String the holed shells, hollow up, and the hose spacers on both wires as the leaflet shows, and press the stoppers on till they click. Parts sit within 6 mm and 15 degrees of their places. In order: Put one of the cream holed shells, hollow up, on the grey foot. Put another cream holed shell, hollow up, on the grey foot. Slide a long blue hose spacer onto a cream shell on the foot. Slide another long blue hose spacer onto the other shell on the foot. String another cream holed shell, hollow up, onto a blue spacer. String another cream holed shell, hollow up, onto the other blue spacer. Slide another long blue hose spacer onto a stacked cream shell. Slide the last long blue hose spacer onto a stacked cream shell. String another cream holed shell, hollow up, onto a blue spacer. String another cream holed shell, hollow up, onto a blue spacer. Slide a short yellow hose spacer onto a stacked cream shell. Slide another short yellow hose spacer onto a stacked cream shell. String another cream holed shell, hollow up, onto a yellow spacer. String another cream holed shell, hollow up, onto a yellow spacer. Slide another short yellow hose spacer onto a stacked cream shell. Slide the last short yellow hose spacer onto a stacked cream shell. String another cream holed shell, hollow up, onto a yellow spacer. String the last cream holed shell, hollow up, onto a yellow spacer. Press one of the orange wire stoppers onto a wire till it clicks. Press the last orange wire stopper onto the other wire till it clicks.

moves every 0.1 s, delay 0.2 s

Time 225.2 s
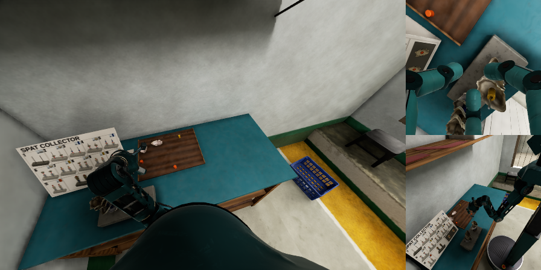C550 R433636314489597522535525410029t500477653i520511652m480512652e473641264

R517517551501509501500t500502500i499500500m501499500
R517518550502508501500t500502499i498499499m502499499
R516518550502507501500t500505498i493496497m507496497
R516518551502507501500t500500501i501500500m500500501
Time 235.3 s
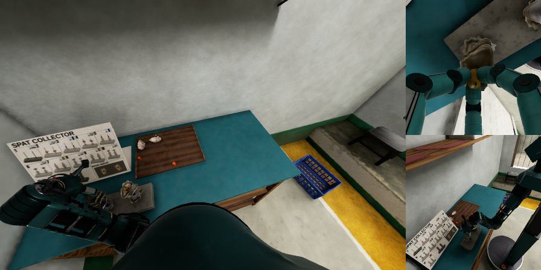C550 R395638286493599510566512426008t500488651i512507652m490506652e453631256

Rt500498500i501501499m499501499
Rt500497499i502501499m498501499
Rt500497500i503501500m497502500
R500500500i502501500m497502500
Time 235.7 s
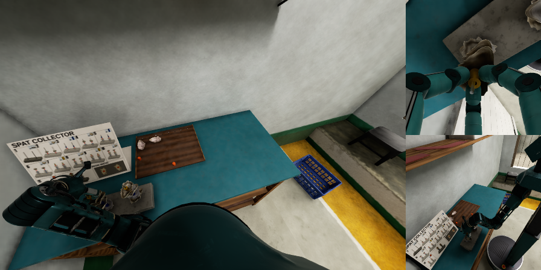C550 R395639286493599510566512426012t500486652i514508652m488507652e454632256

Rt500498501m497502501
hold
R500496500
R500484500
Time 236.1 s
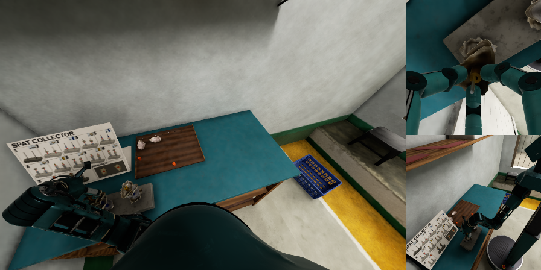C550 R395639286493599510566512426018t500483652i516509652m485509652e454632256

R501473503t500499500i501501500m499501500
R502468511500502500500t500498500
R503470522500505500500t500495501i504502501m496502500
R505481536499509500500
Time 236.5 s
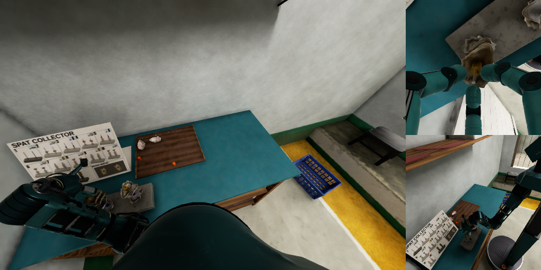C550 R395633287493599510566512426020t500482652i516509652m484509652e451629257

R507493547499511500500t500496500i503502500m496502500
R508499551499511500500t500494500i506503500m494503500
R508501552499511500500t500497500i503502500m497502500
R509503551499511500500t500493500i506504500m494504500
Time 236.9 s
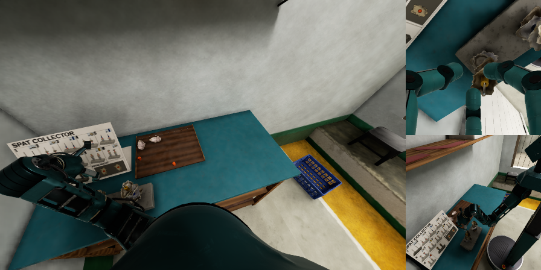C550 R397625301494599510557511419029t500477653i520511652m480511652e447623267

R508504551499510500500t500497500i503502500m497502500
R508504551499510501500t500492500i507504500m493504500
R508505551500509501500t500497500i503502500m497502500
R508506551500509501500t500493500i506504500m494504500
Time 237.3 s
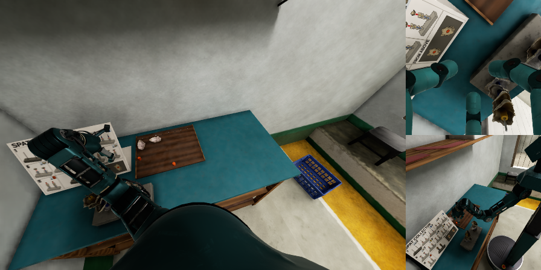C550 R400626323496600508543509410042t500470653i525515652m475515652e448618279

R508507550500509501500
R508508550500508501500
R507509550500507501500
R507509549500507501500
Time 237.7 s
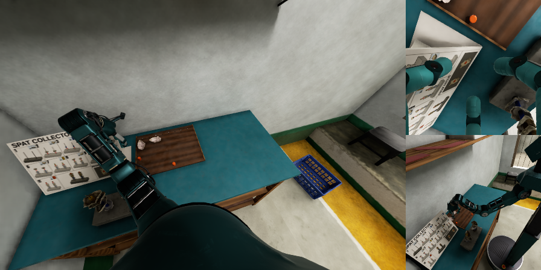C550 R403628345496600507530508405056t500463653i531518652m469518652e451612290

R507510545500506501500
R506510540500505501500
R505509534500505501500
R503507527501504501500
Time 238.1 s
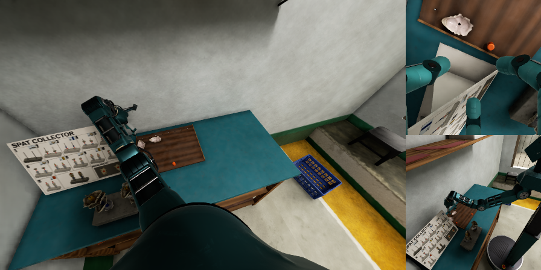C550 R407633366497600506521506402059t500462653i533519652m467519652e453601300

R502506520501502500500
R501503510
hold
hold
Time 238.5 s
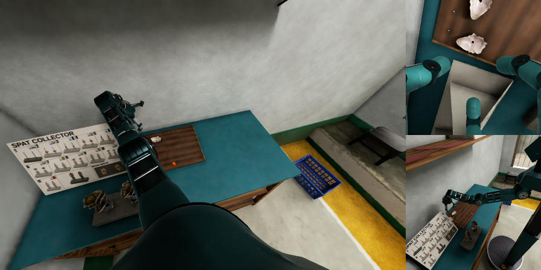C550 R408636377496600505515506401059t500462653i533519652m467519652e454590307

hold
hold
R500501500
R500505500e500505500
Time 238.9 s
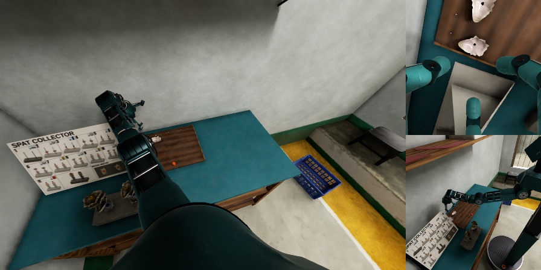C550 R409636379496600506515506401059t500462653i533519652m467519652e454589307

R500512500e500512500
R500519500e500519500
R500524500e500522500
R500526500e500522500
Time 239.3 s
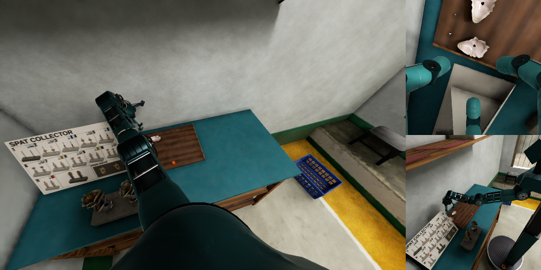C550 R408637379496600506515506401059t500462653i533519652m467519652e454588307

R500523500e500520500
R500520500e500520500
R500520500e500521500
R500522500e500522500
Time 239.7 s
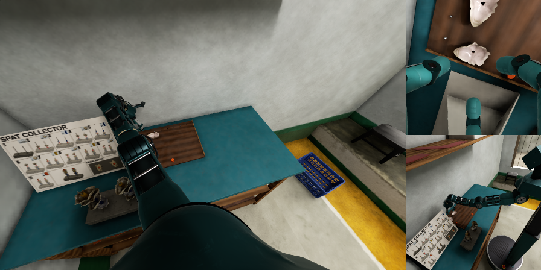C550 R408638379496600506515506401059t500462653i533519652m467519652e454589307

R500521500e500522500
R500521500e500522500
R500521500e500522500
R500518500e500521500
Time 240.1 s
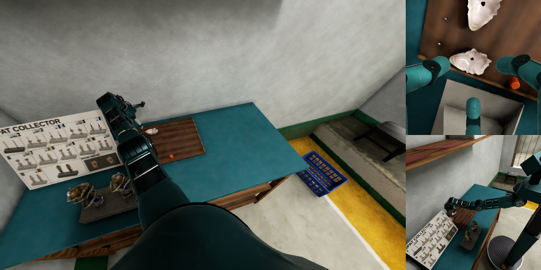C550 R408638379496600506515506401059t500462653i533519652m467519652e454588307

R500511500e500516501
R500504500
hold
hold
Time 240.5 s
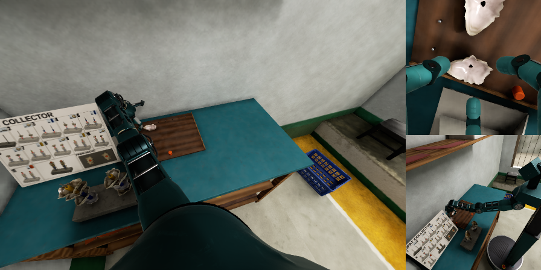C550 R408636379496600506515506401059t500462653i533519652m467519652e454588307

hold
hold
R499503498501508502500
R498504496502516504500
R497505494502518504500
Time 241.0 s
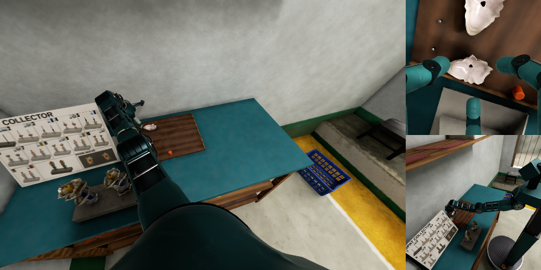C550 R408636379496600506515506401059t500462653i533519652m467519652e454589307

R497505494502518504500
R497505494501518504500
R498504495501517504500
R499502497501511502500
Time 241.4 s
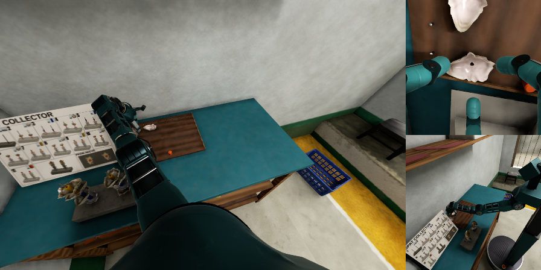C550 R407638377493599509493509401059t500462653i533519652m467519652e452593304

hold
hold
hold
R499508502
